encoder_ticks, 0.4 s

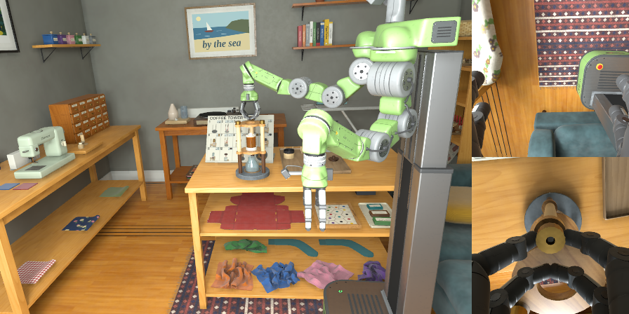R joints 26 47 42 23 119 148 -81, 599 -457 308, -1 0 -100, -100 8 1, 20, tips 18 -17 145, 18 19 146, -18 5 140, -18 -5 140. L joints 48 -25 86 57 75 -164 117, 326 475 219, 1 0 -100, 0 -100 0, 126, tips 18 74 147, 18 -74 147, -18 -74 147, -18 74 147. Torso joints 747. Base. Camera 394 1386 685, 15 -94 -31, -99 -14 -5
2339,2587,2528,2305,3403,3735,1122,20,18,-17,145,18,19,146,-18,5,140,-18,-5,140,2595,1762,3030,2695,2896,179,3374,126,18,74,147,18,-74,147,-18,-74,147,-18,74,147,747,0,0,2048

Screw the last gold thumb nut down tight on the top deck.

2343,2667,2404,2355,3401,3743,1739,5,18,16,125,18,-28,114,-18,-25,120,-18,25,119,2597,1757,3054,2676,2899,176,3374,126,18,74,147,18,-74,147,-18,-74,147,-18,74,147,741,0,0,2048
